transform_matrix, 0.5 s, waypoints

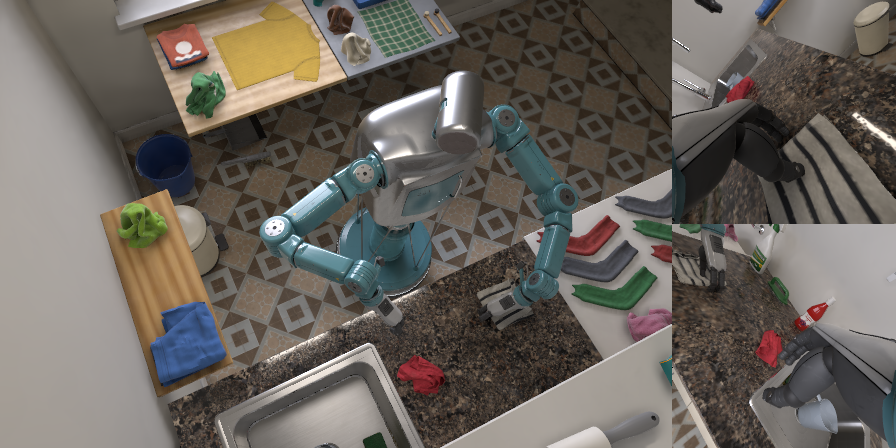R 455 -337 1103, 0 0 -100, 93 38 0, 51, tips 15 14 124, 21 80 126, 4 80 125. L 541 27 926, 0 4 -100, -3 100 4, 49, tips 15 -15 125, 21 -79 125, 4 -79 125. Base. Camera 683 -643 2539, -35 19 -92, 41 91 3
right matrix: -0.376 0.927 -0.002 0.455 0.927 0.376 -0.002 -0.337 -0.001 -0.002 -1.000 1.103; gripper: 0.051; thumb: 0.015 0.014 0.124; index: 0.021 0.080 0.126; middle: 0.004 0.080 0.125
left matrix: -0.999 -0.034 -0.002 0.541 -0.034 0.998 0.044 0.027 0.000 0.044 -0.999 0.926; gripper: 0.049; thumb: 0.015 -0.015 0.125; index: 0.021 -0.079 0.125; middle: 0.004 -0.079 0.125
base: 0.000 0.000 0.000

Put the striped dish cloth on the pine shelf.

right matrix: -0.376 0.927 -0.001 0.455 0.927 0.376 -0.002 -0.337 -0.001 -0.002 -1.000 1.103; gripper: 0.052; thumb: 0.015 0.013 0.124
left matrix: -0.999 -0.034 -0.004 0.542 -0.035 0.999 0.033 0.029 0.003 0.033 -0.999 0.924; gripper: 0.039; thumb: 0.015 -0.020 0.124; index: 0.021 -0.074 0.125; middle: 0.004 -0.074 0.125
